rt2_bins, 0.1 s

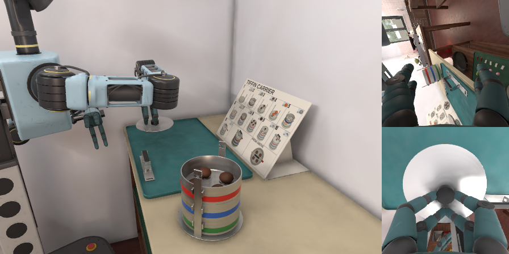R 435 -33 124, 1 1 -100, -35 -94 -1, 26, tips 19 -21 130, 19 22 131, -19 5 130, -19 -5 130. L 218 6 107, -20 -89 -42, 27 36 -89, 112, tips 19 66 131, 19 -66 131, -19 -66 131, -19 66 131. Base. Camera -61 -971 523, 56 74 -38, 79 -61 -1

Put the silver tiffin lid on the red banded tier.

0 124 110 135 128 130 115 229 128 128 128 128 128 128 128 128 128 128 128 128 128 128 128 128 128 128 0 128 128 128 128 128 128 128 128 128 128 128 128 128 128 128
